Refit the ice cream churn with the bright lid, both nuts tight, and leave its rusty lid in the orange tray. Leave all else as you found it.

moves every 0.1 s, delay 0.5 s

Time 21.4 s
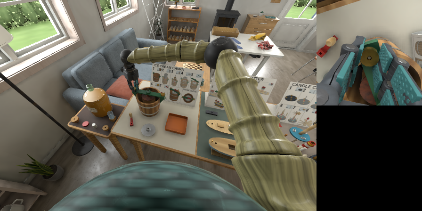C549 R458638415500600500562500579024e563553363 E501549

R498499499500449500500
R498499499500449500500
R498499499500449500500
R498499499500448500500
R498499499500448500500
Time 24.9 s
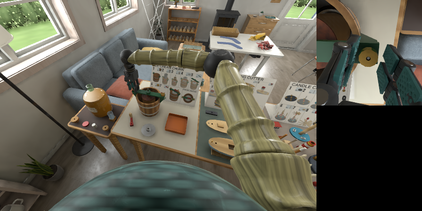C549 R458638415500600501425500566038e565562364 E501549

R500499500499552500500
R499499499500552500500
R500500500500552500500
R500500500500552501500
R500499500500552501500
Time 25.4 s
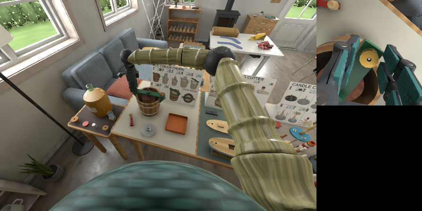C549 R458638415500600501513499599038e564559364 E501549

R500499499500552500500e498496500
R499500499500553500500
R499501500500553500500
R500500500500552500500
R500499499500552500500
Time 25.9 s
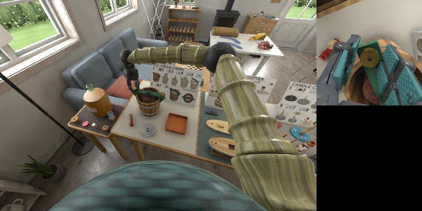C549 R458638415500600500590500544038e564554363 E501549

R500499500500552500500
R500499500500552500500
R501500500500551500500
R500499500500535501500
R500500500500514500500
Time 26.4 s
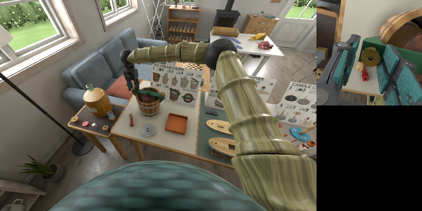C549 R458638415500600500586500450038e562550363 E501549

hold
hold
R499499499500500500462
hold
R500500500
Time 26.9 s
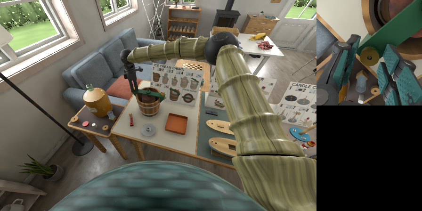C549 R458638415500600501524501403038e560546362 E501549

hold
R499500500500498501500
R499500500500482500500e506513502
R499500500500463500500
R499500500500452500500
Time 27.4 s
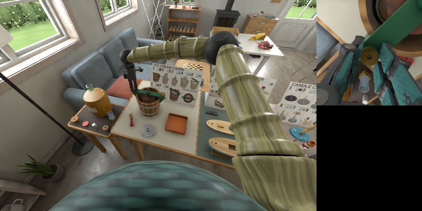C549 R458638415500600500523500403025e560546362 E501549

R499500500500449500500
R499500500500448500500
R499500500500449500500
R499500500500449500500
R499500500500448500500
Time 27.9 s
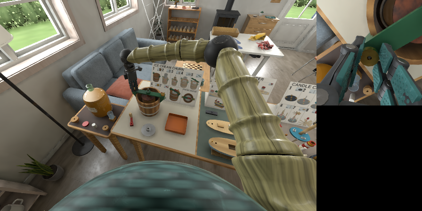C549 R458638415500600500556500417024e562551363 E501549

R499500500500448500500e503510501
R499500500500449500500
R499500500500449500500
R499500500500449500500
R499500500500448500500
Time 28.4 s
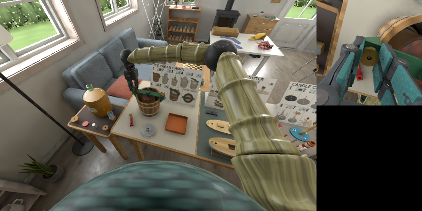C549 R458638415500600500599500488024e563554363 E501549

R499500500500448500500
R499500500501449500500
R499500500501449500500e501508501
R499500500501448500500
R499500500501448500500
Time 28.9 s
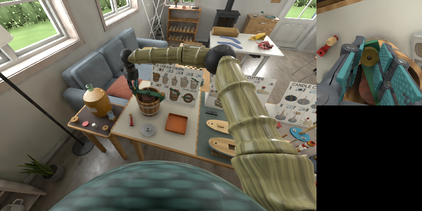C549 R458638415500600500567500574024e565558364 E501549

R499500500501449500500
R499500500501449500500
R499500500501449500500
R499500500501449500500
R499500500501449500500
